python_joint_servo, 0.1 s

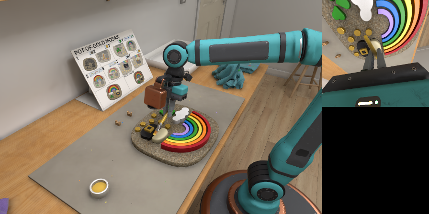R joints -35 -17 117 11 76 -73, 393 286 127, -6 19 -98, -96 -26 1, 10. Camera -124 783 645, 61 -55 -57, -65 -76 2
arm.servo_j([-0.614, -0.289, 2.045, 0.199, 1.324, -1.266])
arm.gripper.move(0.010)

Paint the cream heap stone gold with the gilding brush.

arm.servo_j([-0.593, -0.291, 2.063, 0.194, 1.316, -1.289])
arm.gripper.move(0.006)
